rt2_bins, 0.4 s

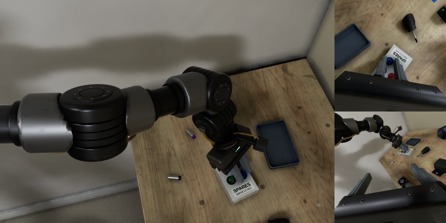R 493 -130 218, 28 91 -30, 85 -38 -35, 110. L 713 159 47, 27 -37 -89, -81 -59 0, 21. Camera 536 -90 855, 4 50 -87, 97 -21 -8

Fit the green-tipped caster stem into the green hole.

0 128 128 128 128 128 128 0 118 125 144 127 128 114 207
